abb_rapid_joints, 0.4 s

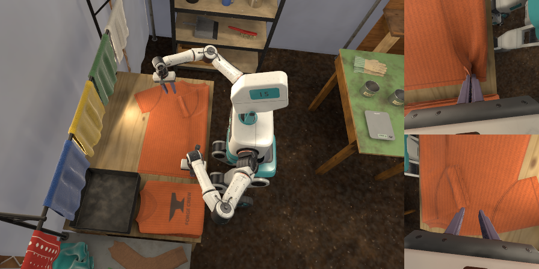R joints 112 32 -110 63 -64 102 -62, 524 -267 882, -21 0 -98, 98 1 -21, 43. L joints 134 62 -125 133 -72 81 -26, 323 249 825, 0 0 -100, -100 -1 0, 3. Torso joints 198. Base. Camera 306 747 2304, -1 -46 -89, -99 -9 6
T_ROB_R: MoveAbsJ [112.3,31.9,-110.5,62.9,-63.9,102.4,-62.2], vmax, fine, tool0;
T_ROB_R: g_MoveTo 42.9;
T_ROB_L: MoveAbsJ [133.7,61.6,-124.9,132.8,-72.2,80.9,-25.8], vmax, fine, tool0;
T_ROB_L: g_MoveTo 3.2;
Set_torso [198.2];
Set_base [0.0,0.0,0.0];

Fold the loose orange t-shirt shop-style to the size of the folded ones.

T_ROB_L: MoveAbsJ [133.6,60.2,-123.7,128.8,-67.7,83.6,-28.8], vmax, fine, tool0;
T_ROB_L: g_MoveTo 1.9;
Set_base [0.1,0.0,0.0];
